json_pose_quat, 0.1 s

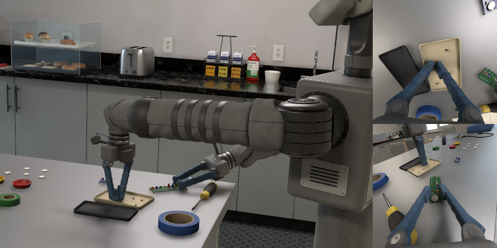R 596 -124 25, 47 82 -32, 87 -50 0, 24. L 668 99 20, 1 1 -100, -15 -99 -1, 6. Camera -397 1286 615, 56 -80 -22, -81 -58 5
{"right": {"position": [0.596, -0.124, 0.025], "rotation": [0.291, -0.703, -0.407, -0.505], "gripper": 0.024}, "left": {"position": [0.668, 0.099, 0.020], "rotation": [0.007, -0.997, 0.077, -0.003], "gripper": 0.006}}

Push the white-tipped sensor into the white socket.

{"right": {"position": [0.595, -0.124, 0.017], "rotation": [0.288, -0.707, -0.408, -0.501]}, "left": {"position": [0.667, 0.100, 0.015], "rotation": [0.006, -0.997, 0.077, -0.002], "gripper": 0.008}}
